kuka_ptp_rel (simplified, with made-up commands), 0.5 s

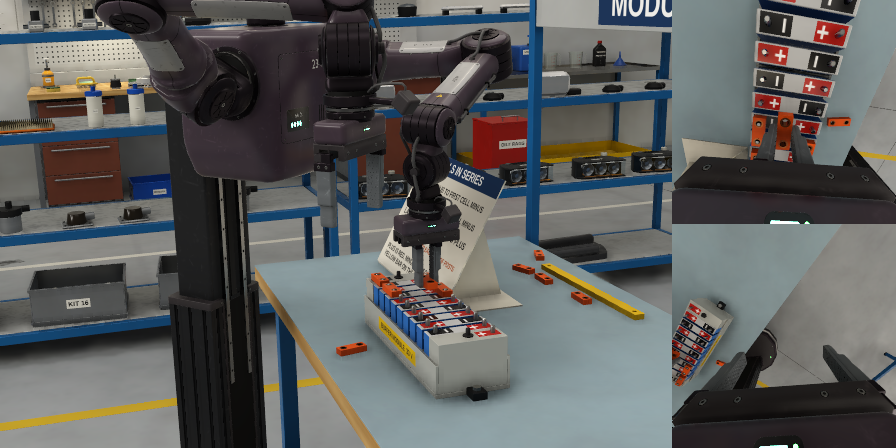R joints 152 55 -146 101 -84 30 121, 455 -380 365, 0 0 -100, 0 -100 0, 110. L joints 95 19 -111 113 -72 -2 -36, 355 43 133, -3 3 -100, -63 -77 -1, 19. Torso joints 860. Base. Camera 1059 -1394 638, -51 82 -24, 85 52 -3

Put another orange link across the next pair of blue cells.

R: PTP_REL {A1 -0.08, A2 -0.18, A3 0.14, A4 0.05, A5 0.02, A6 0.07, A7 0.21}
L: PTP_REL {A1 0.32, A2 -8.94, A3 -1.26, A4 -1.82, A5 2.09, A6 0.57, A7 4.00}
L: GRIP(0.0)
